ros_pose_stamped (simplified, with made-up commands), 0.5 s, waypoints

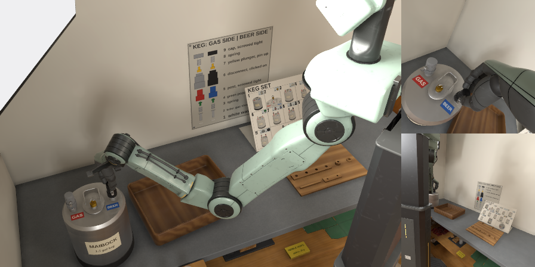R 665 265 1080, 0 1 -100, 95 -32 -1, 20, tips 20 36 149, 31 75 150, 8 75 150, -13 50 68. Base. Camera -234 819 2115, 51 -58 -64, -76 -64 -3
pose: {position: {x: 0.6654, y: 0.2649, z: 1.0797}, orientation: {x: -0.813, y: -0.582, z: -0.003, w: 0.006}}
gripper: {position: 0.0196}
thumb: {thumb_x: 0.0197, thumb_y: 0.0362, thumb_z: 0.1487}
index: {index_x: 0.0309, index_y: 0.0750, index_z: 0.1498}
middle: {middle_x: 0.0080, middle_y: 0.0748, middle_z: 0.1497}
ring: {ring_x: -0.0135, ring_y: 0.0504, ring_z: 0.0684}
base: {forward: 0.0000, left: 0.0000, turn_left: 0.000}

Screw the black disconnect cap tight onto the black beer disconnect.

pose: {position: {x: 0.6662, y: 0.2650, z: 1.0800}, orientation: {x: -0.891, y: -0.454, z: 0.000, w: -0.001}}
gripper: {position: 0.0052}
thumb: {thumb_x: 0.0201, thumb_y: 0.0446, thumb_z: 0.1467}
index: {index_x: 0.0302, index_y: 0.0708, index_z: 0.1481}
middle: {middle_x: 0.0081, middle_y: 0.0698, middle_z: 0.1477}
ring: {ring_x: -0.0135, ring_y: 0.0512, ring_z: 0.0680}
base: {forward: 0.0006, left: 0.0001, turn_left: 0.000}
